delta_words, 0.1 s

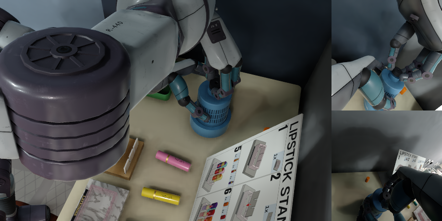R 113 618 514, 0 100 1, 46 1 -89, 20, tips 22 37 153, 34 77 155, 9 77 155. L 112 695 517, 75 52 -41, -48 1 -87, 73, tips 22 -10 153, 34 -103 155, 9 -104 154. Base. Camera 785, 0 82 57, 100 0 0

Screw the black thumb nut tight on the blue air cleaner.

R down 1 away 1 tipaway 0 close 15t500511497i498491498m499494498 L right 1 down 1 close 15t500485500i499507499m500508499 B500500500
